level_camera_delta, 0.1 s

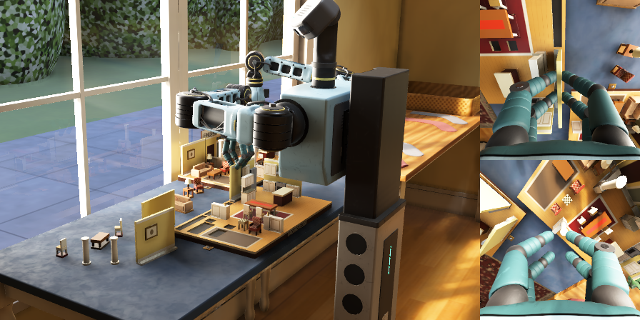R 55 470 2189, 0 100 0, -24 0 97, 16, tips 19 -17 131, 19 16 131, -19 16 131, -19 -17 131. L 0 548 1937, 1 100 0, -83 1 55, 1, tips 19 7 131, 19 -10 131, -19 -9 131, -19 8 130. Base. Camera 671, 0 27 96, 100 -1 0

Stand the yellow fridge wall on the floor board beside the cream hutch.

R500500500500500500501t500500500i500500500m500501500r500500500 L500504500500500499499t500485493i500525486m500524486r500477486 B500500500
